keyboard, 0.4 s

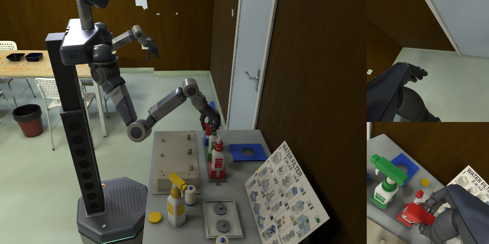R 118 718 1088, -11 99 -1, 99 11 9, 18, tips 15 30 124, 24 63 125, 5 63 124, -10 42 57, -22 41 51. L -218 673 1931, 0 100 0, -59 0 -81, 96, tips 15 12 123, 21 -106 124, 4 -106 125, -13 -107 122, -28 -104 102. Base. Camera 986, 0 53 85, 100 0 0

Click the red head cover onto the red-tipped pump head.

R> d47 r14 s16 e1 x15
